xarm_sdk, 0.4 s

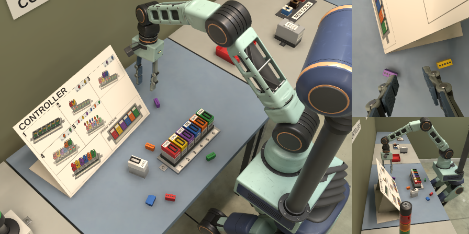R 587 39 92, -3 16 -99, 99 14 -1, 48. Base. Camera -149 742 1167, 40 -47 -79, -76 -65 0
arm.set_servo_cartesian([587.1, 39.1, 92.2, -179.4, -9.4, 97.7])
arm.set_gripper_position(295)
base.move(0.0, 0.0, 0.0)

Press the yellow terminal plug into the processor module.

arm.set_servo_cartesian([653.6, 46.0, 72.4, -180.1, -11.4, 99.1])
